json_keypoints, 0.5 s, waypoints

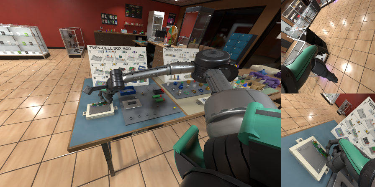R 535 -194 38, 6 1 -100, 100 -4 6, 0, tips 11 38 106, 25 54 108, 6 44 73, -10 40 65, -22 40 59. L 477 359 298, 0 0 -100, -85 -53 0, 96, tips 15 12 123, 21 -106 124, 4 -106 125, -13 -107 122, -28 -104 102. Base. Head -40 30. Camera 130 -59 400, 59 -56 -58, -64 -76 9
{"right": {"points": [527.9, -194.6, 157.3, 524.6, -193.6, 37.0, 544.5, -194.4, 38.1], "thumb": [11.5, 37.9, 106.2], "index": [25.3, 54.0, 107.9], "middle": [6.3, 43.5, 73.0], "ring": [-9.6, 40.0, 65.2], "little": [-21.5, 39.8, 59.0]}, "left": {"points": [476.7, 359.4, 417.7, 427.8, 328.6, 297.6, 526.1, 390.2, 297.8], "thumb": [15.1, 12.0, 123.1], "index": [21.1, -105.7, 124.2], "middle": [4.0, -106.2, 125.3], "ring": [-12.5, -106.9, 121.5], "little": [-28.1, -104.4, 102.2]}, "base": [0.0, 0.0, 0.000], "head": [-0.704, 0.522]}

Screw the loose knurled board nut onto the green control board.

{"right": {"points": [528.1, -193.9, 156.5, 524.7, -192.9, 36.1, 544.7, -193.7, 37.2], "thumb": [19.7, 40.9, 104.3], "index": [19.8, 51.0, 105.9], "middle": [6.3, 43.5, 73.1], "ring": [-9.6, 40.0, 65.4], "little": [-21.4, 39.8, 59.0]}, "left": {"points": [476.8, 359.4, 417.2, 427.9, 328.6, 297.2, 526.2, 390.1, 297.3]}, "base": [-0.2, 0.1, 0.001], "head": [-0.694, 0.525]}
